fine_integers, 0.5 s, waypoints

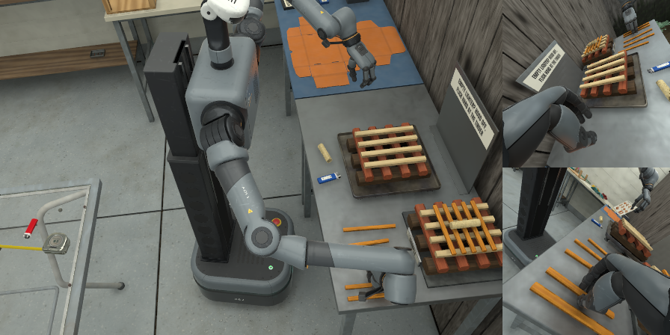R 515 -425 837, 1 0 -100, -20 98 0, 9, tips 17 33 125, 24 58 125, 6 59 125, -13 40 66. L 462 266 1004, 1 0 -100, -77 63 -1, 25, tips 17 -26 124, 25 -67 125, 6 -68 124, -13 -40 67. Base. Camera 350 -1026 2100, -16 61 -77, 99 14 -9
51510,-42519,83724,-3110,31194,45,871,1653,3313,12451,2447,5811,12536,560,5859,12502,-1310,4006,6618,46247,26642,100434,-13403,28307,-110,2467,1668,-2618,12359,2534,-6711,12470,560,-6759,12425,-1309,-4000,6652,0,0,0

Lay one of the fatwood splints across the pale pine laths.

51228,-41075,83484,-3120,31208,70,0,1751,4101,12145,2449,5426,12385,560,5612,12316,-1313,4010,6173,46308,26621,100393,-13406,28314,-96,2494,1675,-2596,12362,2507,-6721,12468,560,-6701,12422,-1326,-4004,6579,2,0,-1
